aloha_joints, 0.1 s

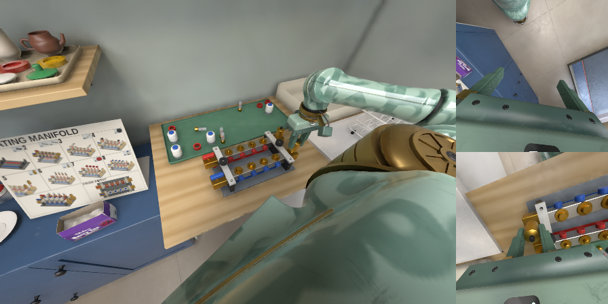R joints 104 116 -104 132 117 -108 76, 227 -481 1013, -1 -1 -100, 41 91 -1, 29. L joints 87 120 -68 137 -118 120 -172, 204 463 1123, 1 1 -100, -50 87 0, 110. Torso joints 379. Base. Head -42 50. Camera 109 -51 1412, 48 -43 -77, -67 -74 0
[1.525, 2.087, -1.192, 2.388, -2.056, 2.096, -3.004, 1.00, 1.821, 2.022, -1.823, 2.307, 2.037, -1.879, 1.319, 0.26, 0.379, 0.000, 0.000, 0.000, -0.732, 0.872]

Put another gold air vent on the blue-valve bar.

[1.525, 2.088, -1.190, 2.387, -2.056, 2.097, -3.006, 1.00, 1.833, 2.026, -1.854, 2.300, 2.000, -1.855, 1.300, 0.22, 0.379, 0.000, 0.000, 0.000, -0.731, 0.871]
